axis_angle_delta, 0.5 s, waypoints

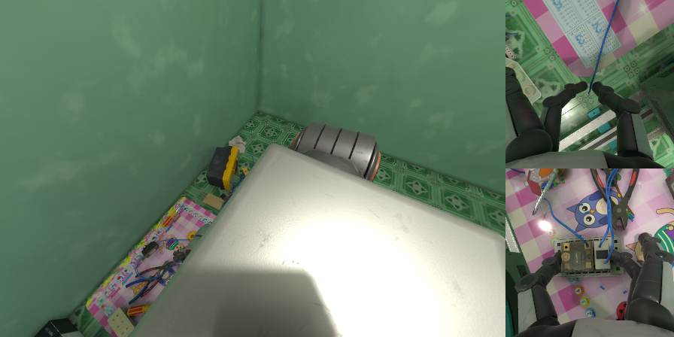R 408 -3 295, 24 57 -78, 92 -39 0, 65, tips 0 -48 145, 23 78 145, 0 34 145, -23 81 143. L 282 318 270, 34 -25 -90, -60 -80 0, 6, tips 0 12 145, 23 -103 129, 0 -11 147, -23 -103 129. Base. Camera 85 -63 1207, 30 -51 -80, -86 -51 0

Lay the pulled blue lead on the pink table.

right position: -0.2 -0.1 -0.9; rotation: -0.62 0.68 0.40 0.5; gripper: 5.0; thumb: 0.0 3.2 -0.5; index: 0.0 0.0 0.0; middle: 0.0 -3.9 -1.4; ring: 0.0 -0.3 0.1
left position: 0.0 0.0 0.0; rotation: 0.02 1.00 0.02 0.1; gripper: 0.0; thumb: 0.0 -1.0 0.0; index: 0.0 0.1 0.0; middle: 0.0 0.9 0.0; ring: 0.0 0.1 0.0
base: 0.0 0.0 0.0
